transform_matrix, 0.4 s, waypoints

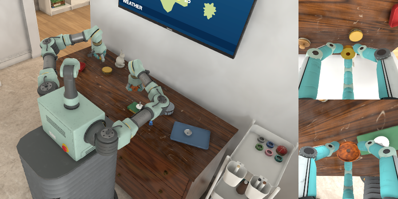R 570 100 156, 31 22 -92, -65 -66 -38, 42, tips 0 -28 147, 25 14 146, -26 15 146. L 559 419 226, 34 14 -93, -61 79 -11, 24, tips 0 19 147, 17 -10 146, -18 -10 147. Base. Camera -470 -768 1216, 62 44 -65, 66 -74 12
right matrix: 0.690 -0.652 0.314 0.570 -0.721 -0.658 0.216 0.100 0.066 -0.376 -0.924 0.156; gripper: 0.042; thumb: 0.000 -0.028 0.147; index: 0.025 0.014 0.146; middle: -0.026 0.015 0.146
left matrix: -0.718 -0.609 0.337 0.559 -0.603 0.786 0.137 0.419 -0.348 -0.105 -0.931 0.226; gripper: 0.024; thumb: 0.000 0.019 0.147; index: 0.017 -0.010 0.146; middle: -0.018 -0.010 0.147
base: 0.000 0.000 0.000

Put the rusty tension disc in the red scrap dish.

right matrix: 0.383 -0.867 0.317 0.584 -0.919 -0.324 0.226 0.166 -0.093 -0.378 -0.921 0.170; gripper: 0.027; thumb: 0.000 -0.020 0.144; index: 0.014 0.009 0.142; middle: -0.014 0.007 0.142
left matrix: -0.718 -0.609 0.337 0.559 -0.603 0.786 0.137 0.418 -0.349 -0.105 -0.931 0.227; gripper: 0.009; thumb: -0.001 0.010 0.143; index: 0.006 -0.004 0.140; middle: -0.005 -0.002 0.140
base: 0.000 0.002 0.002
